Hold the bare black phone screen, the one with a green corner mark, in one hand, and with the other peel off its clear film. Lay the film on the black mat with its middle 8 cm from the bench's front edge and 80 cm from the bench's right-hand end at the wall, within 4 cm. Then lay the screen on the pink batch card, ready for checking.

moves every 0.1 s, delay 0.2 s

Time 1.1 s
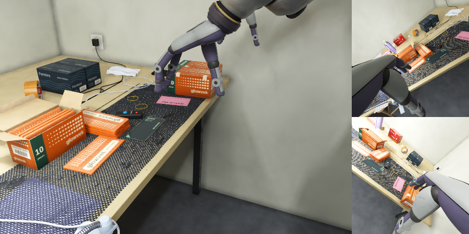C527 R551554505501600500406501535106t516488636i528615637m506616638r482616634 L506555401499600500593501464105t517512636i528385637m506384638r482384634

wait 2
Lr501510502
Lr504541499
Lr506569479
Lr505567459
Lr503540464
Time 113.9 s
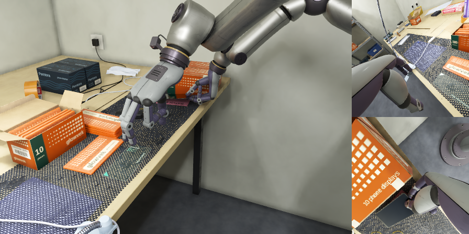C527 R511610516413546516545589492000t517544636i523558637m505555638r489528571 L481577393495600505564500577088t516501637i527396638m506396638r489470588

hold
R500501500500501498500t500526488i499485493m500486491
R499497500499502497500t500509497i500495498m500495497
R498496500499502497500t500499500i500501500m500501500
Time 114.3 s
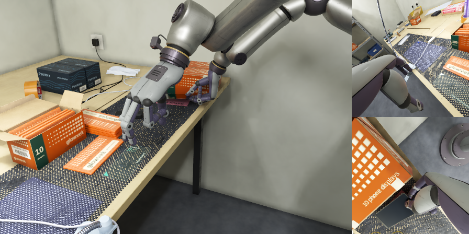C527 R511610516413547516546588492000t517544636i523558637m506555638r489528571 L481577393495600505564500577088t516501637i527396638m505396638r489470588

R498496500499502496500t500499500i500501500
R498498500499502496500t500498500i500501500m500501500
R498498500499502496500t500498500i500502500m500501499
R498499500499502497500t500495500i501506500m500506499r500500503
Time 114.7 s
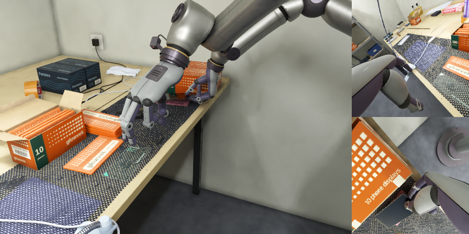C527 R510609516416552518551586489001t517542636i523560637m506558639r489528571 L481577393494600505564500577088t516501637i527396638m506396638r489470588

R498498499499502497500t500488500i501511500m500516499r500501509
R498498500500502497500t500485500i501516500m500519499r500501512
R498498500500502497500t500483500i502518500m500518499r500502511
R498499500499502497500t500482500i502518500m500516499r500502508
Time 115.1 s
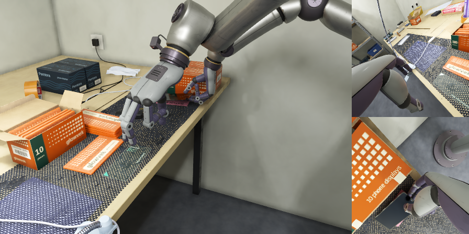C527 R510609516420556520555583487020t517533636i524569638m505569638r489528577 L481577393495600505564500577088t516501637i527396638m505396638r489470588

R498499500499502497500t500482500i502517500m500516500r500501505
R499500500499502497500t500482500i502518500m500521500
R499502500499502497500t500482501i502522500m500527500r500500502
R500503500499503496500t500485501i503530498m500532498
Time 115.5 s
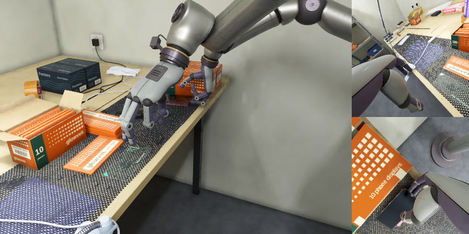C527 R509607516422559521557580484060t517511636i526587638m505587637r489530587 L481577393494600505564500577088t516501637i527396638m505396638r489470588

R501505500499503496500t500491500i503530496m500532497
R503508499498501496500i503530494m500530496
R504510499498500496500i503529492m500528496
R504510499499501496500i503528491m500527496
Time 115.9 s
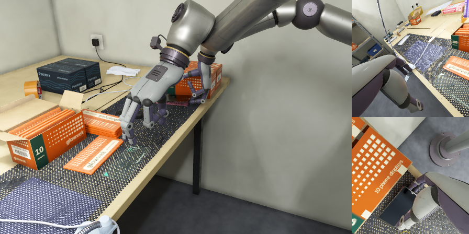C527 R507604517425561524558579482091t517494637i527599640m505603637r489530588 L481577393494600505563500577088t516501637i527396638m505396638r489470588

R505512498499501496500i503527491m500526496
R506512498499500496500i503526491
R506512498499500495500i503525491m500524496
R507512498i503524491
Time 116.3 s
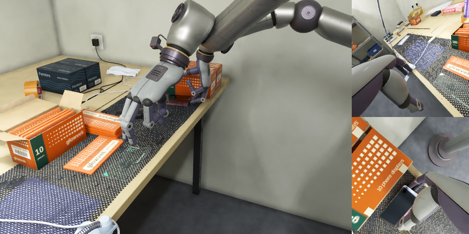C527 R506603517425562524559578481098t516494637i528607639m506610637r489530588 L481577393494600505564500577088t516501637i527396638m505396638r489470588

R507512498498501496500
R507512498498501496500i502522491
R505511497499500496500m500519496
R505511497499500496500
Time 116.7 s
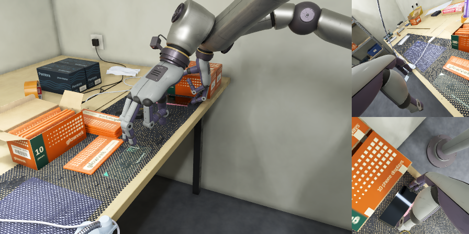C527 R506602517427564524561576480103t516493637i528612638m506613638r489530588 L481577393495600505564500577088t516501637i527396638m506396638r489470588

R505510498m500517496
R505510498499501497500i502517492m500516496
R505509498499501497500i502516493m500515497
R504508498i502514494m500513497
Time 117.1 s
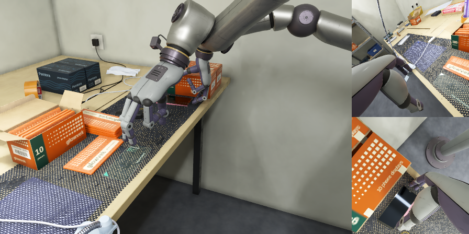C527 R507602517429566523563575479105t516493637i528615637m506615637r489530588 L481577393494600505564500577088t516501637i527396638m505396638r489470588

R504508498499500497500i501512495m500511498
R504507499i501510496m500509498
R503506499499501498500i501508496m500508498
R503505499499501498500i501507497m500506498
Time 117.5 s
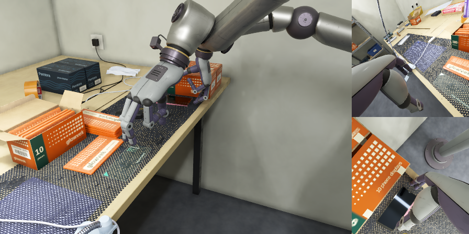C527 R508602516431568523565573479106t516493637i529618636m505616637r489530588 L481577393495600505564500577088t516501637i527396638m505396638r489470588

Ri501505498m500504499
R502503499i500504499m500503499
R501503500499501499500i500502499m500502500
R501502500i500501499m500501500
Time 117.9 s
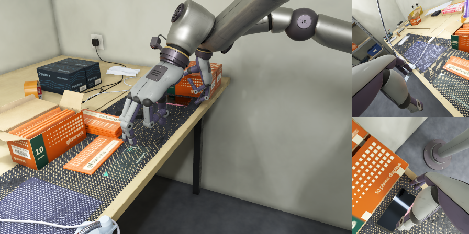C527 R508602516432569524566572478106t516493637i529618636m505617637r489530588 L481577393495600505564500577088t516501637i527396638m505396638r489470588

Ri500499500m500498501
R500502500500500500500i500498501m500498501
Ri500497501m500497501
Ri500496501m500496500
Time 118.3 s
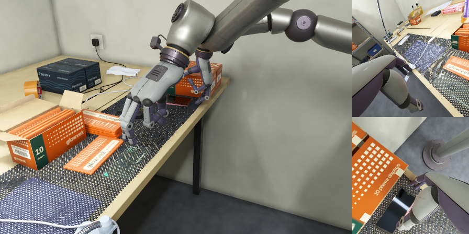C527 R509603516433570523566571477106t516493637i529617636m505616637r489530588 L481577393495600505564500577088t516501637i527396638m505396638r489470588

R499500500i500496501m500496500
R503493499i500497501m500497500
R507484497i500496501m500498500
R514475492500501500500
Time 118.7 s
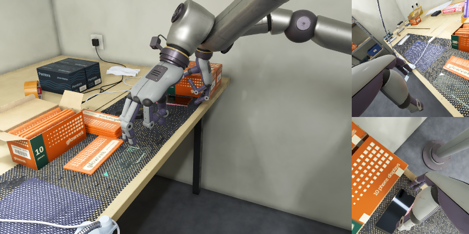C527 R509603516433571523567571477102t516493637i528613637m505612638r489530588 L481577393495600505564500577088t516501637i527396638m505396638r489470588

R519471487499502499500
R523470483499503498500
R524473481499503497500
R524473481499503498500
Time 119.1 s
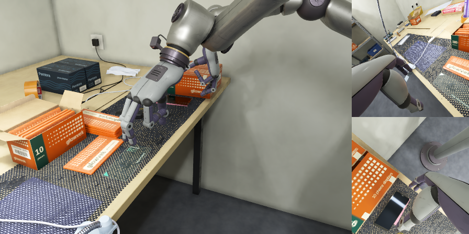C527 R516592512434571525566571475100t517493637i528610638m506610638r489530588 L481577393495600505564500577088t516501637i527396638m505396638r489470588

R523476482499504498500
R518480485499503498500
R512487490499502498500
R506494495
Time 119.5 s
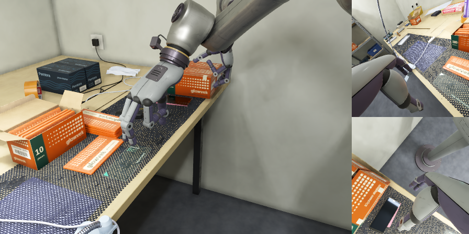C527 R527580504437573528567569471100t517493637i528610638m505610638r489530588 L481577393495600505564500577088t516501637i527396638m505396638r489470588

hold
hold
R500500501
hold
hold
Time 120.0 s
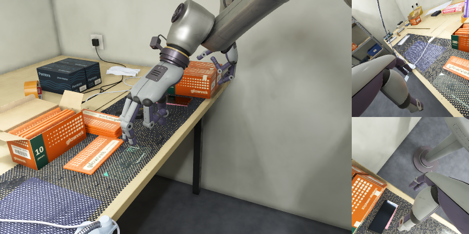C527 R529578502439574528567567470100t517493637i528610638m505610638r489530588 L481577393495600505564500577088t516501637i527396638m505396638r489470588

hold
hold
hold
hold
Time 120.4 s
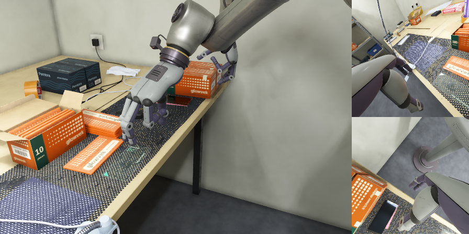C527 R529578502439574528567567470100t517493637i528610638m505610638r489530588 L481577393495600505564500577088t516501637i527396638m506396638r489470588

hold
hold
hold
hold
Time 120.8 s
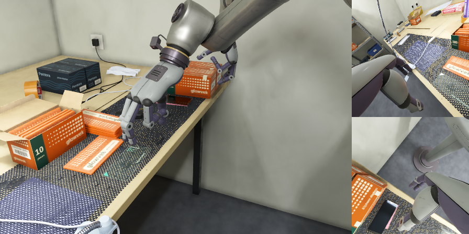C527 R529578502439574528567567470100t517493637i528610638m505610638r489530588 L481577393495600505564500577088t516501637i527396638m506396638r489470588

done
